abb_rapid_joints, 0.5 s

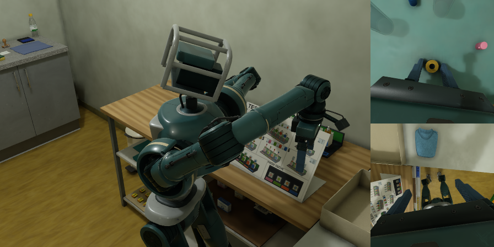R joints 134 18 -102 84 -49 98 -116, 413 -49 446, 0 0 -100, 0 -100 0, 110. L joints -30 91 -112 68 -88 -41 -52, -206 737 25, -14 31 -94, 92 39 -1, 44. Torso joints 439. Base. Camera 554 -971 1073, -43 75 -50, 88 47 -4
T_ROB_R: MoveAbsJ [134.2,18.2,-102.4,83.7,-48.9,97.6,-116.4], vmax, fine, tool0;
T_ROB_R: g_MoveTo 110.0;
T_ROB_L: MoveAbsJ [-30.1,90.8,-112.2,68.3,-88.2,-41.4,-51.8], vmax, fine, tool0;
T_ROB_L: g_MoveTo 43.7;
Set_torso [439.4];
Set_base [0.0,0.0,0.0];

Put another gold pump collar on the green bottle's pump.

T_ROB_L: g_MoveTo 0.5;
Set_base [-0.1,0.0,0.0];
